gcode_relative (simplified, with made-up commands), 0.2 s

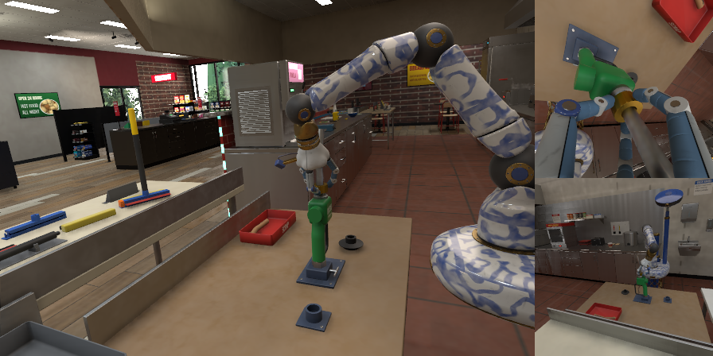R 520 -29 266, -4 -43 -90, -9 -90 43, 36, tips 0 -23 143, 27 7 145, -22 17 147. Base. Camera 280 870 527, 40 -89 -24, -92 -39 -8

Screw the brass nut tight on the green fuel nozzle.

G91 G1 X-0.3 Y-0.1 Z0.4 A0.3 B0.0 C-9.8 S20.8
M100 (thumb) 0.0 -0.9 1.0
M100 (index) -1.9 2.8 -0.9
M100 (middle) 1.3 -1.0 -3.7
M100 (base) -0.1 0.2 0.0
